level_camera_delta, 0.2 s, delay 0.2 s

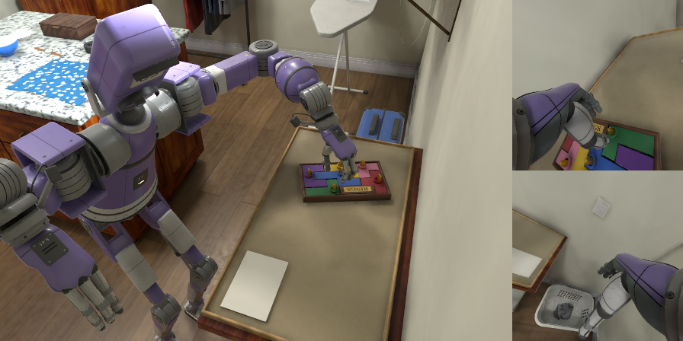R -297 556 339, 0 100 0, 81 0 -59, 96, tips 15 -12 123, 21 106 124, 4 106 125, -13 107 122. L 192 750 817, 0 100 0, -67 0 74, 44, tips 15 -17 124, 24 -77 126, 6 -76 126, -10 -40 64. Base. Camera 854, -3 67 74, 100 5 0

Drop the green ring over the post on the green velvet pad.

L479410506500500500501t500500500i500500500m500499500r500500502 B500500500
